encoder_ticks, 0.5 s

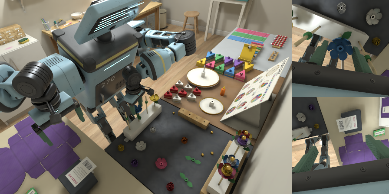R joints 26 111 27 123 -56 101 -139, 321 -381 364, 0 0 -100, 0 -100 0, 110. L joints 124 4 -97 118 -84 80 -59, 300 -43 161, 0 0 -100, 15 -99 0, 55. Torso joints 431. Base. Camera 772 -450 819, -51 52 -68, 76 65 -7
2340,3309,2357,3446,1407,3195,466,110,3461,2099,942,3388,1093,2957,1375,55,431,0,0,2048

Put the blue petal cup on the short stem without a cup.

2339,3309,2357,3446,1407,3194,465,110,3453,2095,924,3388,1079,2944,1377,53,432,0,0,2048
